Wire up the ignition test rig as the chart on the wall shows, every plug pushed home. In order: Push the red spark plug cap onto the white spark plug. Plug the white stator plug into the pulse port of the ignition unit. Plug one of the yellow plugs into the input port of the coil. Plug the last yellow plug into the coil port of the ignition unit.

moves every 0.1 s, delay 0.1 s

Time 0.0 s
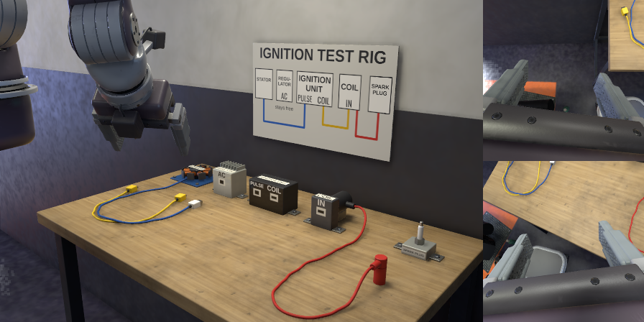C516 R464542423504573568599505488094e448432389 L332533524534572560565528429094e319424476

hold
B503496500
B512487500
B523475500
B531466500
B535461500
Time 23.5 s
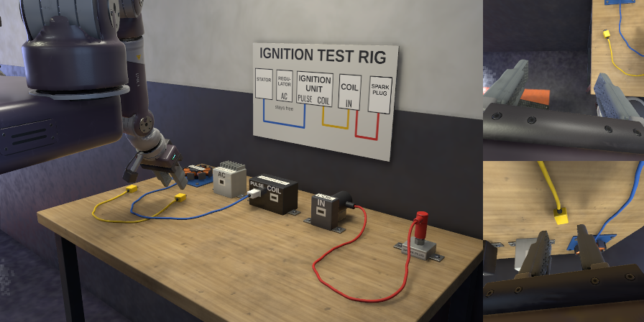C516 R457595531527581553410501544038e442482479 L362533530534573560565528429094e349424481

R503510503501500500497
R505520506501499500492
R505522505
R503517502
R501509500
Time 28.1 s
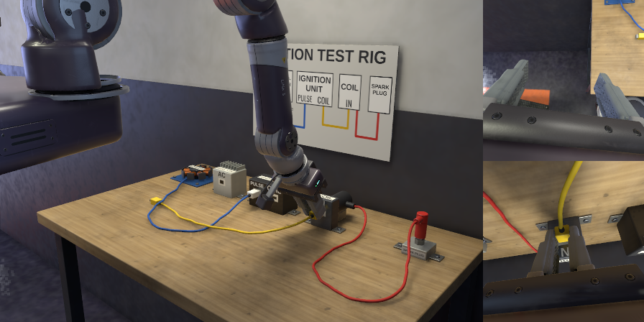C516 R538596485539581543426500567018e501482449 L361533529534572560565528429094e349424482

R513499514503500497500
R516499516504500496500
R514498515
R514498514
hold
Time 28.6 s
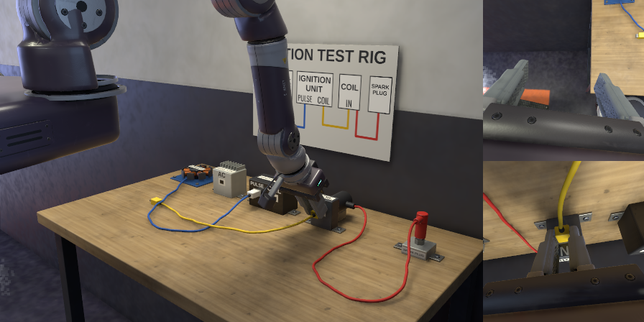C516 R539596486539581544426500567018e501483449 L361533529534572560565528430094e349424482

hold
R506499505502500498500
R500499499501500499500
R498499497
R498499498500500500500
hold
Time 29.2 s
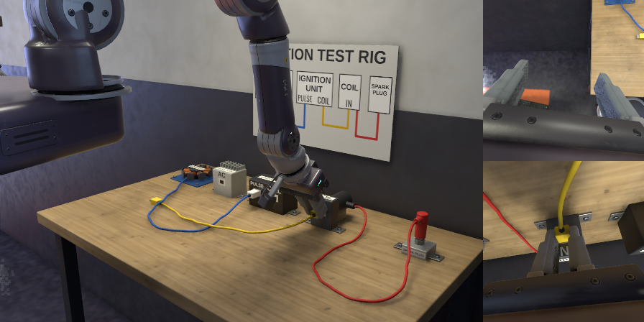C516 R539596486540581544426500567018e501482449 L362533530534573560565528429094e349424482

hold
R499499498500500500514
hold
hold
hold
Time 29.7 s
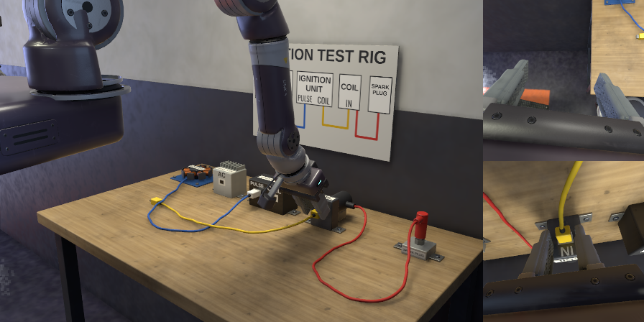C516 R539596485539581544426500567032e501482449 L362533530534573560565528429094e349424482

R498497499
R490488495
R481479492500498500500
R469479499500492500500
R459486509500485500503
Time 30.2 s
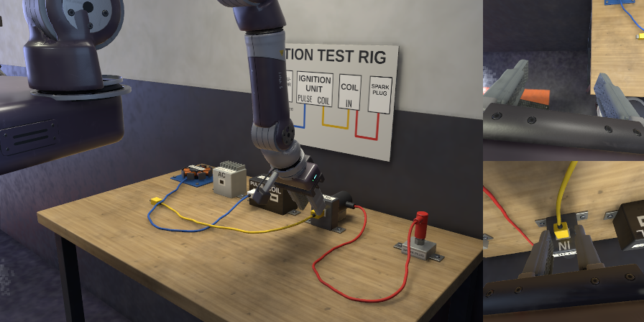C516 R535591483539581544425500566032e499477448 L362533530534573560565528429094e349424482

R454493517500481500500
R453498521500480500500
R455499523501480500500
R455500523500480501500
R455500523500480501500
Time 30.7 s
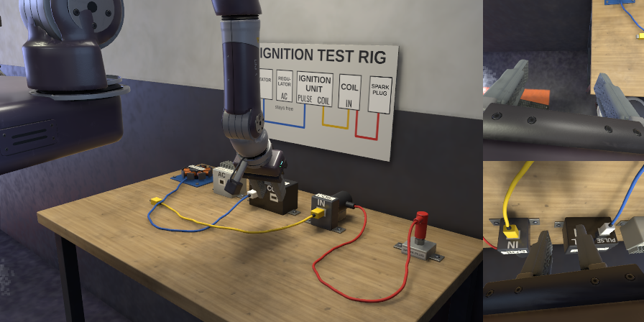C516 R513588492524581554409501540035e491472453 L362533530534573560565528429094e349424482

R454501523500480500504
R454501522501480500500
R454502523501480501500
R455502523500480501500
R455502522500479501500
